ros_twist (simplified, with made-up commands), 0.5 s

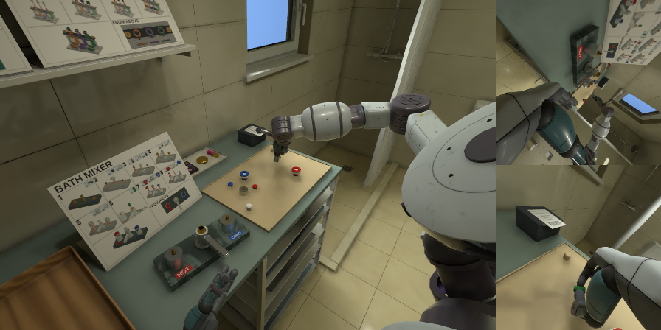R 822 -478 839, 9 3 -100, 28 -96 -1, 0, tips 24 42 133, 27 71 136, 9 55 85. L 503 178 972, 7 -85 52, -45 44 78, 119, tips 21 14 152, 30 -130 154, 6 -130 154. Base. Camera 236 388 1504, 56 -61 -56, -75 -67 -1

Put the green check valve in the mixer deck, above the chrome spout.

right_twist: {linear: {x: 0.004, y: 0.001, z: 0.023}, angular: {x: -0.20, y: 0.66, z: 0.00}}
right_gripper: {position: 0.000}
right_thumb: {thumb_x: 0.000, thumb_y: 0.000, thumb_z: 0.000}
right_index: {index_x: 0.000, index_y: 0.000, index_z: 0.000}
right_middle: {middle_x: 0.000, middle_y: 0.000, middle_z: 0.000}
left_twist: {linear: {x: 0.000, y: 0.000, z: 0.000}, angular: {x: 0.00, y: 0.00, z: 0.00}}
left_gripper: {position: 0.119}
left_thumb: {thumb_x: 0.000, thumb_y: 0.000, thumb_z: 0.000}
left_index: {index_x: 0.000, index_y: 0.000, index_z: 0.000}
left_middle: {middle_x: 0.000, middle_y: 0.000, middle_z: 0.000}
cmd_vel: {linear: {x: 0.000, y: 0.000}, angular: {z: 0.000}}
